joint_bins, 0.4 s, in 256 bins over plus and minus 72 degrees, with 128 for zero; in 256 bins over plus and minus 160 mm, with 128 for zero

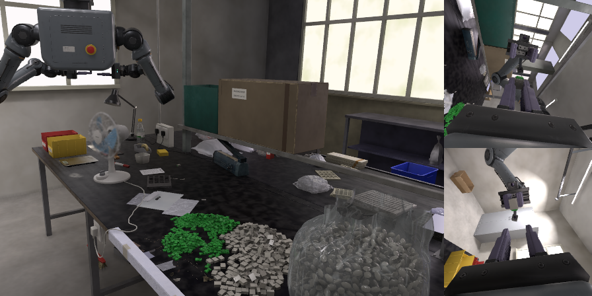R joints 11 29 -7 121 -68 21 133, 384 -39 624, 1 100 0, -4 0 100, 34. L joints 5 35 -14 132 -56 17 -42, 324 8 623, 0 -100 0, 0 0 100, 16. Torso joints 701. Base. Camera -1868 -265 697, 94 -23 -24, -23 -97 3

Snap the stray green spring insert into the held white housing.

128 128 128 128 128 128 129 92 128 128 128 128 128 128 129 0 124 128 128 128
